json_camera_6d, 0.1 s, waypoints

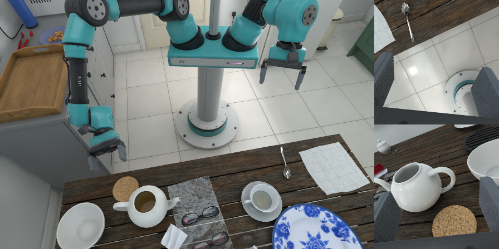R -267 130 740, 31 83 -46, -93 36 2, 94. L 290 -135 682, -4 87 50, -90 -25 36, 94. Camera 817, -3 -57 -82
{"right": {"position": [-0.267, 0.130, 0.740], "rotation": [-0.181, -0.418, -0.890, -0.933, 0.360, 0.020], "gripper": 0.094}, "left": {"position": [0.290, -0.135, 0.682], "rotation": [-0.434, 0.436, -0.788, -0.900, -0.246, 0.360], "gripper": 0.094}}

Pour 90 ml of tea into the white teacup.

{"right": {"position": [-0.267, 0.137, 0.739], "rotation": [-0.191, -0.463, -0.866, -0.946, 0.321, 0.037], "gripper": 0.094}, "left": {"position": [0.290, -0.135, 0.682], "rotation": [-0.434, 0.436, -0.788, -0.900, -0.246, 0.360], "gripper": 0.094}}
